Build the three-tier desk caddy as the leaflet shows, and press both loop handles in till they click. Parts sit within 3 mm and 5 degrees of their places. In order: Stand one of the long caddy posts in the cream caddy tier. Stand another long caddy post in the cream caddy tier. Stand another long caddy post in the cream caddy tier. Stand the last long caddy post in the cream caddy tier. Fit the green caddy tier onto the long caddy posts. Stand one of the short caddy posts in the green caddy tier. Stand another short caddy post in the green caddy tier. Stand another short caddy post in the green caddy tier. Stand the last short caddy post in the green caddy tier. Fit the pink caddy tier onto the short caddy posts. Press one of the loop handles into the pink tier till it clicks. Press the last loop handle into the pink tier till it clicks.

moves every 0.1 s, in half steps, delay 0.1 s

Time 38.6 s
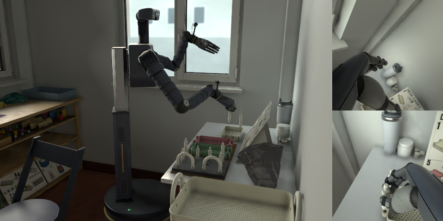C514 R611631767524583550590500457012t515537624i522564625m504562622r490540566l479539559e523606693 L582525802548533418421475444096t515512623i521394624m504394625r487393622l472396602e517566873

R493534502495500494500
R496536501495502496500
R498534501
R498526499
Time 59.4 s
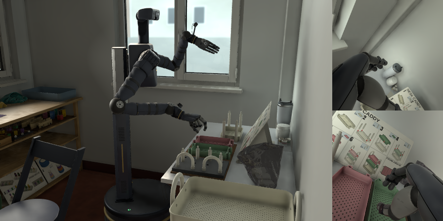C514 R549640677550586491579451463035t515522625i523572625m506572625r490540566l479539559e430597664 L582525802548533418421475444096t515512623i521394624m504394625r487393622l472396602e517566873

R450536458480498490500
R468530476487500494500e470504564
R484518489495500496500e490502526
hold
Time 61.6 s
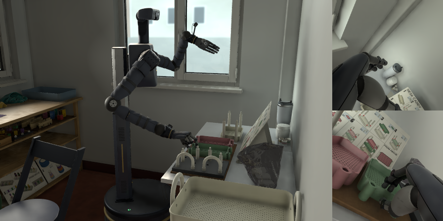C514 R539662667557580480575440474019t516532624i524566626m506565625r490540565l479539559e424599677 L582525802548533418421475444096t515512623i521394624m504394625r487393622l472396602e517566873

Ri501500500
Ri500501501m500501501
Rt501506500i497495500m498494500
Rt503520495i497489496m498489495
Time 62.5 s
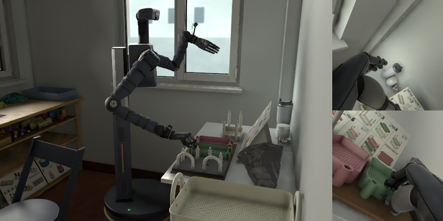C514 R539663667557580480575440474001t517542623i521557623m504557623r490540566l478539560e424599677 L582525802548533418421475444096t515512623i521394624m504394625r487393622l472396602e517566873

Rt503520490
hold
hold
R500494500
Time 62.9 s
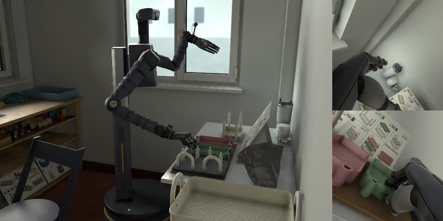C514 R539663667557580480575440474000t517543622i521558623m505558622r490540566l478539560e424599677 L582525802548533418421475444096t515512623i521394624m504394625r487393622l472396602e517566873

R500488500
R500472500
R499456502
R503438505498496499500
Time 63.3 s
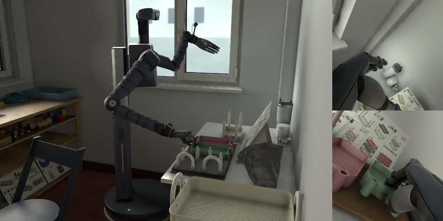C514 R539659667557580480575440473000t517543622i521559623m505558622r490540566l478539560e423598678 L582525802548533418421475444096t515512623i521394624m504394625r487393622l472396602e517566873

R506424508498490499500
R512418514499482498500
R520420518499474498500
R524430524498468499500
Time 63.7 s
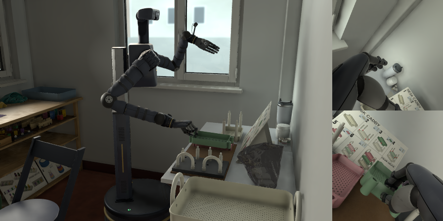C514 R540643670558580485578440481000t518543622i521559623m505557622r490540566l478539560e419593676 L582525802548533418421475444096t515512623i521394624m504394625r487393622l472396602e517566873

R527442527498464499500
R531454528501464498500
R533460529501464498500
R535464529498462499500
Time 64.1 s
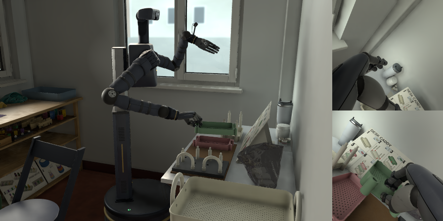C514 R547632676560580501580440502000t518543622i521559623m505557622r490540566l478539560e425583655 L582525802548533418421475444096t515512623i521394624m504394625r487393622l472396602e517566873

R538468528498462499500
R542470527501464498500
R544472528501464498500
R544474528499462498500
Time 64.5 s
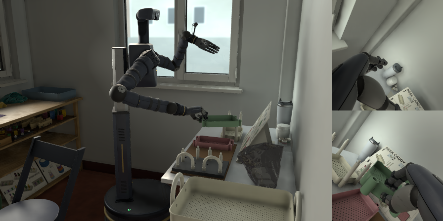C514 R555625683557580517576440525000t518543622i521559623m505557622r490540566l478539560e438576640 L582525802548533418421475444096t515512623i521394624m504394625r487393622l472396602e517566873

R546474528499462498500
R550474530501464498500
R553476531501464498500e581504481
R555476531501464498500e583510487
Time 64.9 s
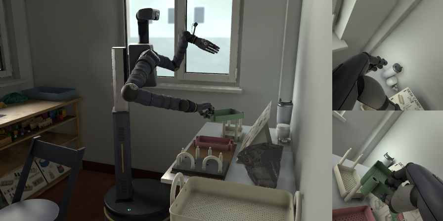C514 R565620690551580531566440545000t518543622i521559623m505557622r490540566l478539560e454574632 L582525802548533418421475444096t515512623i521394624m504394625r487393622l472396602e517565873

R555476533499464498500e585512494
R557478534499462498500e589516502
R561478535501462498500e593524511
R562480537501464498500e595534524
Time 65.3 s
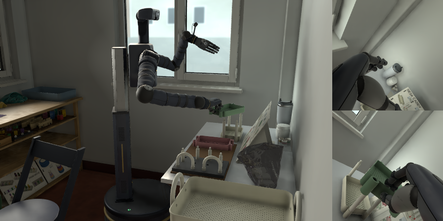C514 R577616697541580543551440562000t518543622i521559623m505557622r490540566l478539560e474575630 L582525802548533418421475444096t515512623i521394624m504394625r487393622l472396602e517565873

R563484540501464498500e595542537
R565490542501464498500
R566494543501464498500
R563502542501468498500
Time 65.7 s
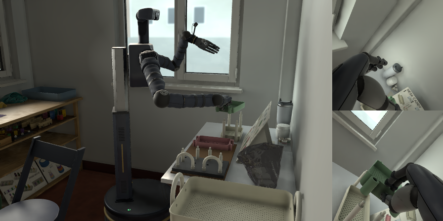C514 R591613706528580553532441574000t518543622i521559623m505557622r490540566l478539560e495583637 L582525802548533418421475444096t515512623i521394624m504394625r487393622l472396602e517565873

R556510538501472498500
R541516529501478498500
R527518521501484498500
R513514512501492498500
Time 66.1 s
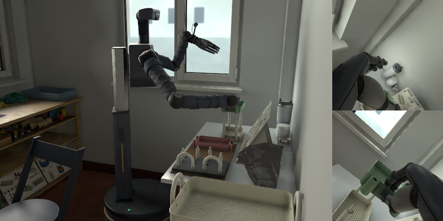C514 R601616713517580557516440579000t518543622i521559623m505557622r490540566l478539560e514588650 L582525802548533418421475444096t515512623i521394624m504394625r487393622l472396602e517565873

R507508506
R502504501
hold
hold
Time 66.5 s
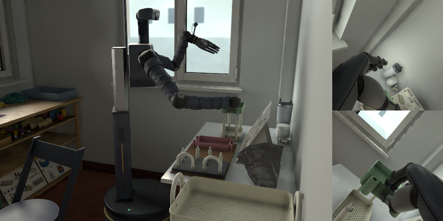C514 R602619715516580557514440579000t518543622i521559623m505557622r490540566l478539560e518589653 L582525802548533418421475444096t515512623i521394624m504394625r487393622l472396602e517566873

hold
hold
hold
R499498498
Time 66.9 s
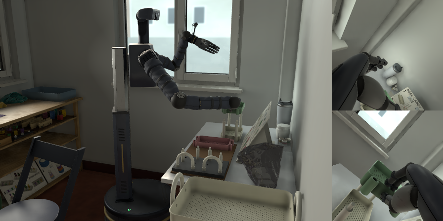C514 R602618715517580557514441579000t518543622i521559623m505557622r490540566l478539560e518589653 L582525802548533418421475444096t515512623i521394624m504394625r487393622l472396602e517566873

hold
hold
hold
R498502499502498501500
R498506499
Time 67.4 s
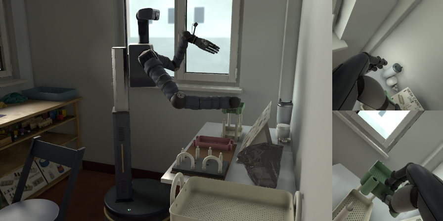C514 R602618714517580557514441579000t518543622i521559623m505557622r490540566l478539560e518589653 L582525802548533418421475444096t515512623i521394624m504394625r487393622l472396602e517566873

R500512500502500499500
R498518499
R498520499502500499500
R498520499
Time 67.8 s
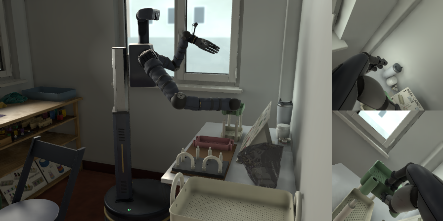C514 R602621714516580558514440579000t518543622i521559623m505557622r490540566l478539560e518590654 L582525802548533418421475444096t515512623i521394624m504394625r487393622l472396602e517566873

R498514499502500499500
R498508499
hold
R500500500
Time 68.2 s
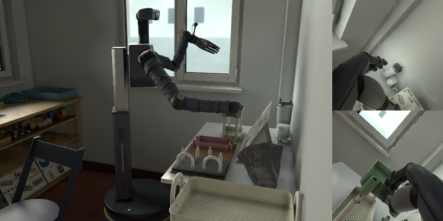C514 R602625714517579559514439578000t518543622i521559623m505557622r490540566l478539560e517591655 L582525802548533418421475444096t515512623i521394624m504394625r487393622l472396602e517566873

hold
hold
R498508499
R498516499
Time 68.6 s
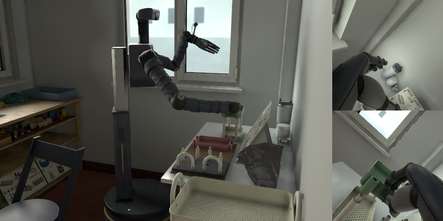C514 R602625714517579559514439578000t518543622i521559623m505557622r490540566l478539560e517591656 L582525802548533418421475444096t515512623i521394624m504394625r487393622l472396602e517566873

R500520500
R500520500
R500518500
R498516499
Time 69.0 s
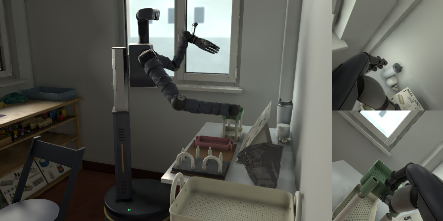C514 R602629714517579559514439578000t518543622i521559623m505557622r490540566l478539560e518592657 L582525802548533418421475444096t515512623i521394624m504394625r487393622l472396602e517566873

R500508500
hold
hold
hold
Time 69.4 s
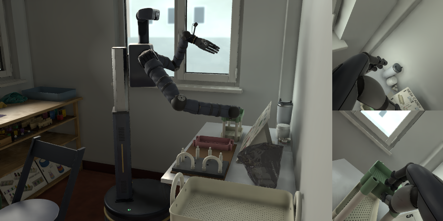C514 R602631714517579559514439578000t518543622i521559623m505557622r490540566l478539560e518593658 L582525802548533418421475444096t515512623i521394624m504394625r487393622l472396602e517566873

Rt501512495i499493497m500494497e497510510
Re495524524
Re492532533
Ri500492497e493532536
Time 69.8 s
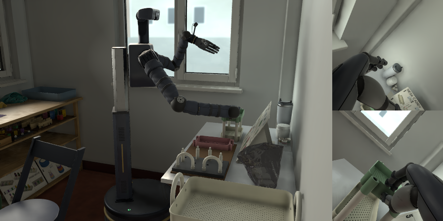C514 R602631714517579559513439578000t518543622i521559623m504557622r490540566l478539560e518595660 L582525802548533418421475444096t515512623i521394624m504394625r487393622l472396602e517566873

Re497528539
Rt501508497i500495498m500496498e498526541
Re501526544
Re503524547
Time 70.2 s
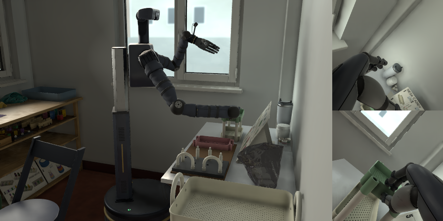C514 R602631714517579559514439578001t518543622i521560623m504557623r490540566l478539560e517601668 L582525802548533418421475444096t515512623i521394624m504394625r487393622l472396602e517565873

Re504520549
Re508516550
Re510512551
Rt501506498i500496499m500497499e511508545
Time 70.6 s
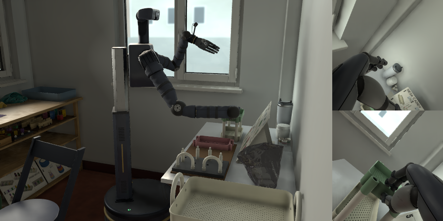C514 R602631714517579559514439578001t518543622i521560623m504557623r490540566l478539560e518606679 L582525802548533418421475444096t515512623i521394624m504394625r487393622l472396602e517565873

Rt500502500i500499500m500499500
R500498500t500499500i500501500m500501500
R500496500t500498500i500502500m500502500
R500496500t500496500i500503500m500503500
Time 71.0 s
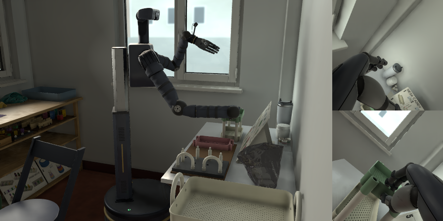C514 R602631714517579559514439578004t518541622i521561624m504559623r490540566l478539560e519607685 L582525802548533418421475444096t515512623i521394624m504394625r487393622l472396602e517566873

R500496500t500494500i500505500m500505500
R500492500t499487501i501508501m501507501
R500476500t498488501m501507501
R499458498t498490501i502502501m502505501
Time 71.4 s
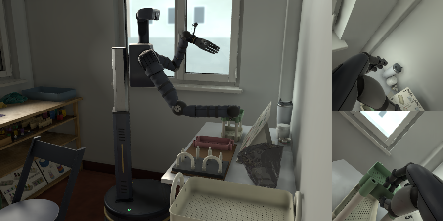C514 R602630714517579559514439578020t517532623i522568624m505565624r490540566l478539560e519607684 L582525802548533418421475444096t515512623i521394624m504394625r487393622l472396602e517566873

R493440494498504501500t498495501m501503501e496504501
R488432486497510503500i501500501
R473450471494520507500
R463476456492528512500
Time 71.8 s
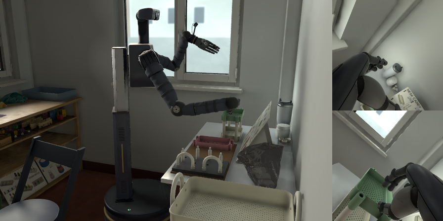C514 R600617712519580556519441578030t515525624i524570625m506569625r490540566l478539560e517608684 L582525802548533418421475444096t515512623i521394624m504394625r487393622l472396602e517566873

R459494450492532514500
R459502448492532514500
R461508451489532516500e442520491
R462510453490532518500
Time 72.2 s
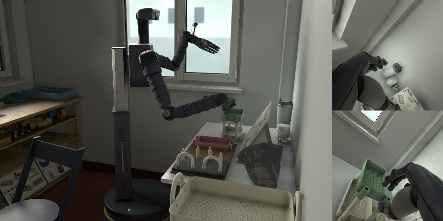C514 R592616700522586546543449575030t515524624i524570626m506569625r490540566l478539560e505613680 L582525802548533418421475444096t515512623i521394624m504394625r487393622l472396602e517566873

R462510453492534519500
R462510453492532519500
R462508453494532519500
R464508452494532519500t500499500
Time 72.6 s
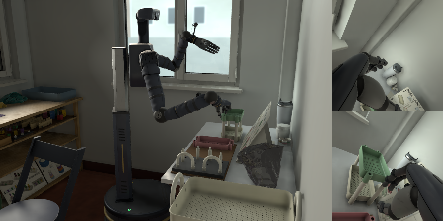C514 R583618690520592535566461564030t515524624i524570626m506569625r490540566l478539560e493616678 L582525802548533418421475444096t515512623i521394624m504394625r487393622l472396602e517566873

R464510452497532518500
R464510452499534518500
R464510452501534519500e467506505
R462508451503534518500
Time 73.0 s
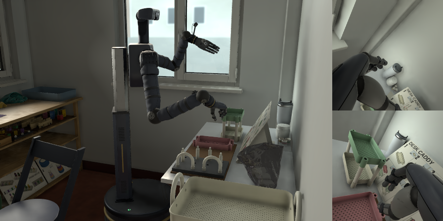C514 R575620679515594529585472545031t515524624i524570626m506569625r490540566l478539560e484617676 L582525802548533418421475444096t515512623i521394624m504394625r487393622l472396602e517566873

R462508451504534516500
R462510451506534514500
R462510451507534512500
R463510449507534511500
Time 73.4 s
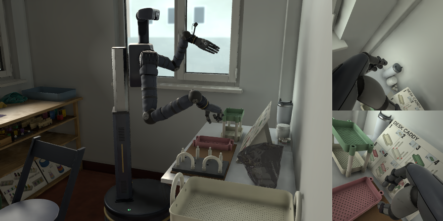C514 R567622669512595530596481521031t515524624i524570626m506569625r490540566l478539560e477618678 L582525802548533418421475444096t515512623i521394624m504394625r487393622l472396602e517566873

R461510449510536509500
R461510449510536509500
R461510451508536507500
R461510449509536505500
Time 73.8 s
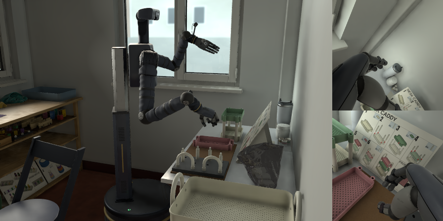C514 R559624658514593533599487493031t515524624i524570626m506569625r490540566l478539560e471619681 L582525802548533418421475444096t515512623i521394624m504394625r487393622l472396602e517566873

R461510449512536502500
R459512450510536501500
R459512450510536501500
R461510449510536501500e496506528
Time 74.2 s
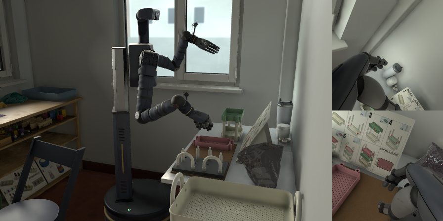C514 R550627647522591535593490466031t515524624i524570626m506569625r490540566l478539560e466620685 L582525802548533418421475444096t515512623i521394624m504394625r487393622l472396602e517565873

R461510451511536499500e518510537
R461510451511536499500e535512542
R462514453511536499500e544508540
R464518454511536499500e548504535
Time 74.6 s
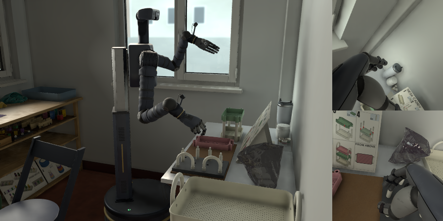C514 R542629636533587535580493441031t515524624i524570626m506569625r490540566l478539560e469622693 L582525802548533418421475444096t515512623i521394624m504394625r487393622l472396602e517566873

R467524457511534499500e549502531
R474532463510532501500e544502526
R491550483508522500500e529502530
R508562500504514499500e498502529
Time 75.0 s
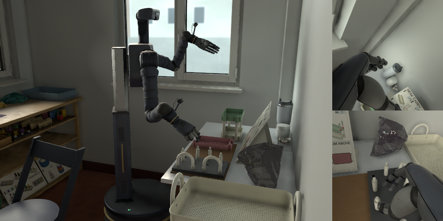C514 R536635627542584533564499423031t515524624i524570626m506569625r490540566l478539560e478622700 L582525802548533418421475444096t515512623i521394624m504394625r487393622l472396602e517566873

R517566512502506501500e473500521
R519562514e464500514
R517552513e472500510
R514540510e481500507
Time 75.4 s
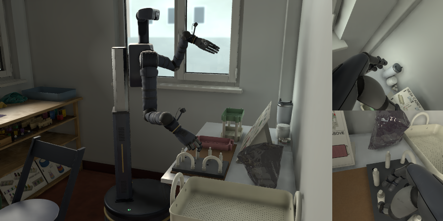C514 R539649629543584533561500421031t515524624i524570626m506569625r490540566l478539560e475622704 L582525802548533418421475444096t515512623i521394624m504394625r487393622l472396602e517565873

R508520507e491500503
R503506503
hold
hold
Rt500504500i499498500m499498500
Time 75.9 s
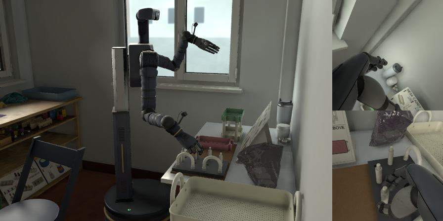C514 R541653631543584533561500421031t515524624i524570626m506569625r490540566l478539560e473622705 L582525802548533418421475444096t515512623i521394624m504394625r487393622l472396602e517566873

Rt500505500i499496499m499496499
Rt500505500i499496499
Rt500506500i499496499m499496499
Rt500506500i499496499m499496499
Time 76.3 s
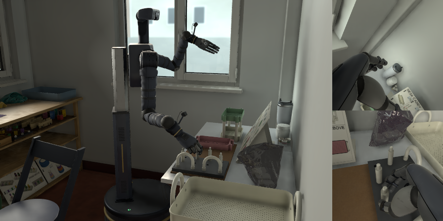C514 R541652631543584533561500421022t515529624i522566625m505565624r490540566l478539560e473622705 L582525802548533418421475444096t515512623i521394624m504394625r487393622l472396602e517566873

Rt501506499i500496499m499496498
Rt501506499i500496499m500496498
Rt501507499i500496499m500496498
Rt500507499
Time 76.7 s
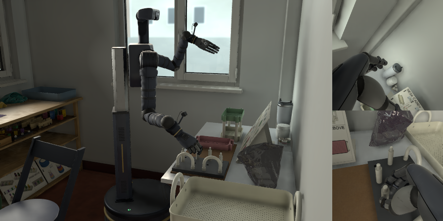C514 R541652631543584533561500421013t515534624i522563624m504561622r490540566l478539560e473622705 L582525802548533418421475444096t515512623i521394624m504394625r487393622l472396602e517566873

Rt500508498m500497499
Rt499508498
hold
R500496500
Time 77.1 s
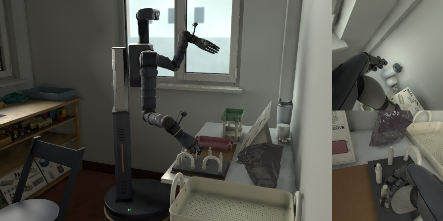C514 R541652631543584533561500421012t515535624i522563624m504561622r490540566l478539560e473622705 L582525802548533418421475444096t515512623i521394624m504394625r487393622l472396602e517566873

R498480499e515500505
R499458502e531500507
R509432513500494500500e543500504
R514412523499486498500e545498497
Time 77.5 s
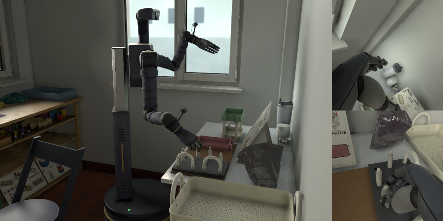C514 R541646631543584533561500421012t514535624i522563624m504561622r490540566l478539560e476622706 L582525802548533418421475444096t515512623i521394624m504394625r487393622l472396602e517565873

R513408527498476493500
R510416528499468489500
R505428526500464487500
R502436521500462485500
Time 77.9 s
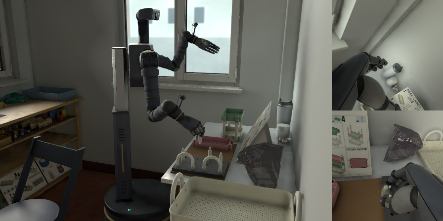C514 R544627637541582540574495433012t514535624i522563624m504561622r490540566l478539560e481622702 L582525802548533418421475444096t515512623i521394624m504394625r487393622l472396602e517566873

R501440519500462485500e484496441
R501442517502462486500e487494440
R501446517505462485500e490490443
R502446515505464485500e484488441
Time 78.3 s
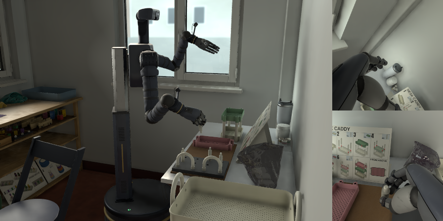C514 R544614642537578551589486456012t514535624i522563624m504561622r490540566l478539560e479621691 L582525802548533418421475444096t515512623i521394624m504394625r487393622l472396602e517566873

R502448515507464485500e480486440
R501450517508464486500e477482439
R503450518509464484500e470478439
R506450521511466484500e470476439
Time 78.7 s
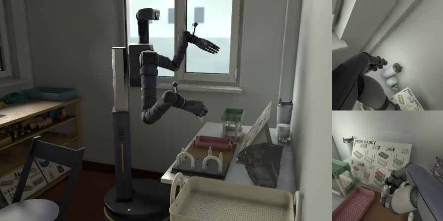C514 R544603646530571563596477481012t514535624i522563624m504561622r490540566l478539560e475618678 L582525802548533418421475444096t515512623i521394624m504394625r487393622l472396602e517566873

R510452524513466485500e476474441
R513454527513466485500e483472445
R517454534514466488500e490470449
R522452544516468488500e495472455
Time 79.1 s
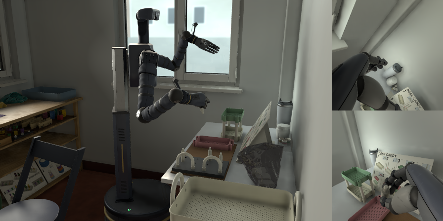C514 R546592652519563575595468503012t514535624i522563624m504561622r490540566l478539560e470612665 L582525802548533418421475444096t515512623i521394624m504394625r487393622l472396602e517566873

R534454560518472489500e496474459
R544458576520476489500e507484475
R551470588519486493500e514498496
R555480594514498496500e493490488
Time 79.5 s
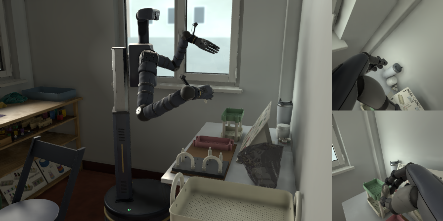C514 R553583666507551586590459518012t514535624i522563624m504561622r490540566l478539560e470607656 L582525802548533418421475444096t515512623i521394624m504394625r487393622l472396602e517566873

R557490596508508500500e463462457
R555500596505516504500e453430427
R554508591503522505500e464398406
R553512589501524504500e496366394
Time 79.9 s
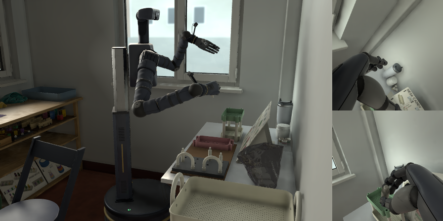C514 R566581687511546588591460510012t514535624i522563624m504561622r490540566l478539560e465599647 L582525802548533418421475444096t515512623i521394624m504394625r487393622l472396602e517565873

R552514585498524506500e537344398
R552516578498524508500e577336417
R544514568495522509500
R530510547494516507500
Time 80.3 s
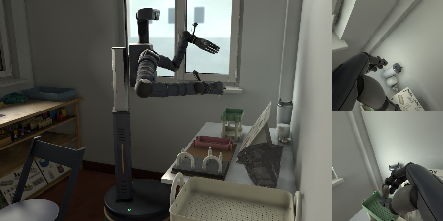C514 R577585704522548585594465496011t514535624i522563624m504561622r490540566l478539560e473567627 L582525802548533418421475444096t515512623i521394624m504394625r487393622l472396602e517566873

R516504524498510501500
R511502514498506499500
R511500514498504501500
R512500514497506503500
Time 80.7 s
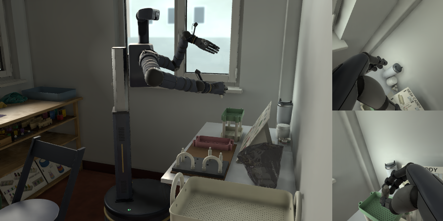C514 R581586709526551582594468490012t514535624i522563624m504561622r490540566l478539560e485553623 L582525802548533418421475444096t515512623i521394624m504394625r487393622l472396602e517566873

R512504514497506503500
R512506516499506502500
R509506517499504504500
R510504516497504503500
